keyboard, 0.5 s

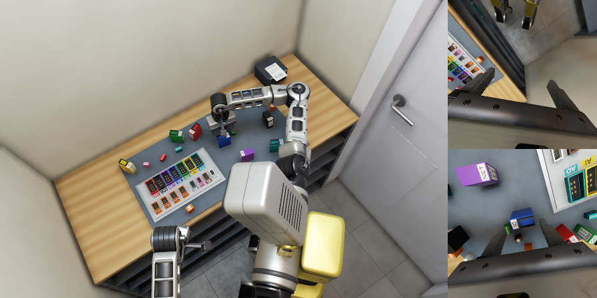R -81 1189 728, 0 100 0, -93 0 -36, 70. L -183 973 181, 0 100 0, -24 0 -97, 110. Base. Camera 1301, -6 88 48, 100 6 0

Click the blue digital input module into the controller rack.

R> f14
